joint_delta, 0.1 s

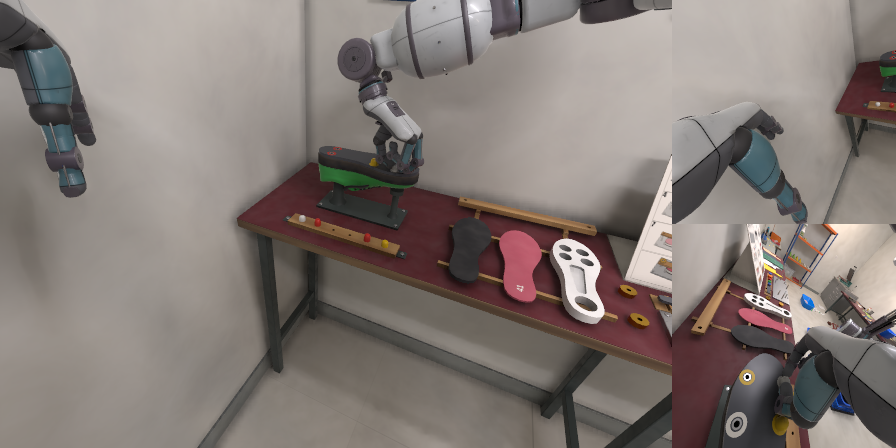R joints 99 41 -111 83 108 -101 -153, 621 -297 158, 0 0 -100, -97 -24 0, 1, tips 24 42 132, 28 73 135, 9 54 81. L joints 34 31 -3 136 32 -115 26, 537 270 336, 0 0 -100, -100 0 0, 119, tips 21 13 152, 30 -130 154, 6 -130 154. Torso joints 554. Base. Camera 86 195 497, 69 -43 -58, -50 -86 4

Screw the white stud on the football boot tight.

R475532532463605569703499t502512495i502487493m500501498 L498500499499499502500500 B500500500
